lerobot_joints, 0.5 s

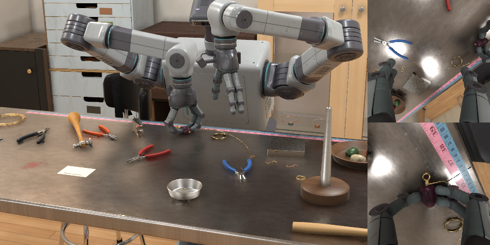R joints 146 26 -97 123 123 -79 -55, 458 1 2, -3 2 -100, -84 54 4, 24, tips 0 -22 129, 12 19 130, -12 20 130. L joints 152 38 -107 84 -59 103 -96, 577 166 148, 0 0 -100, -77 -63 0, 126, tips 0 75 145, 12 -74 147, -12 -74 147. Torso joints 96. Camera 2113 618 617, -89 -33 -31, -34 94 -3
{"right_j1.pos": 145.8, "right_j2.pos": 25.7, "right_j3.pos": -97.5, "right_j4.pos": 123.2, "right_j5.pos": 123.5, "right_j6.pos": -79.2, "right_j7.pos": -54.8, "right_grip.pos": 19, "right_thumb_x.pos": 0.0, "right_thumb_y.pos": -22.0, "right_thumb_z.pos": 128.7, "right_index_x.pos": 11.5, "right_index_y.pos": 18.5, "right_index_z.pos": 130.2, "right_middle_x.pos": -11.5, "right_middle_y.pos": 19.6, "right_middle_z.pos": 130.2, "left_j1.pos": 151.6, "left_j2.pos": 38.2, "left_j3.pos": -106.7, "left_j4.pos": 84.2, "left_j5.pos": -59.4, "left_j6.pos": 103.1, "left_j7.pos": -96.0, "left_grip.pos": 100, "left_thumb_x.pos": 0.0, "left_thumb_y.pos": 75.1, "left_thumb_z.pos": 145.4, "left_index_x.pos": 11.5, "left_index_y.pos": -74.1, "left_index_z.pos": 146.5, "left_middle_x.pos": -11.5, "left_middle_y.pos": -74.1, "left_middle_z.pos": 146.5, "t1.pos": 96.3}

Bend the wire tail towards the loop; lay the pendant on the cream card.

{"right_j1.pos": 148.7, "right_j2.pos": 26.1, "right_j3.pos": -94.3, "right_j4.pos": 119.6, "right_j5.pos": 128.0, "right_j6.pos": -83.4, "right_j7.pos": -53.7, "right_grip.pos": 7, "right_thumb_x.pos": 0.0, "right_thumb_y.pos": -10.0, "right_thumb_z.pos": 124.2, "right_index_x.pos": 11.5, "right_index_y.pos": 8.3, "right_index_z.pos": 126.4, "right_middle_x.pos": -11.5, "right_middle_y.pos": 8.4, "right_middle_z.pos": 126.2, "left_j1.pos": 150.8, "left_j2.pos": 35.0, "left_j3.pos": -107.7, "left_j4.pos": 82.2, "left_j5.pos": -58.7, "left_j6.pos": 101.3, "left_j7.pos": -95.5, "left_grip.pos": 100, "left_thumb_x.pos": 0.0, "left_thumb_y.pos": 75.1, "left_thumb_z.pos": 145.4, "left_index_x.pos": 11.5, "left_index_y.pos": -74.1, "left_index_z.pos": 146.5, "left_middle_x.pos": -11.5, "left_middle_y.pos": -74.1, "left_middle_z.pos": 146.5, "t1.pos": 97.4}
